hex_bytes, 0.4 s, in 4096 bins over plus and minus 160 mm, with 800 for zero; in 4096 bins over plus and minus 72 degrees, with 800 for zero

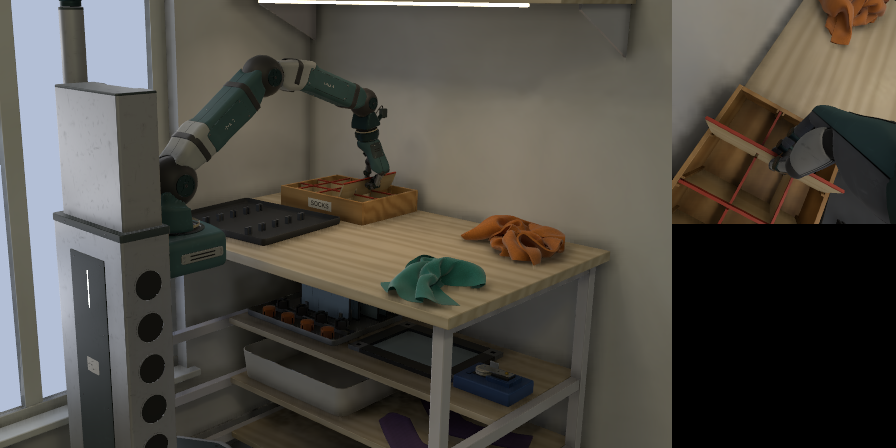R 99 492 2394, -23 76 60, 53 62 -58, 3, tips 14 34 125, 21 50 126, 4 53 124. Base. Camera 587, 0 25 97, 100 -1 0

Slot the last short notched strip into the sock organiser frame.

7D97A28778067FF800F1E7FE7F48017FE8107FB800800800800800800
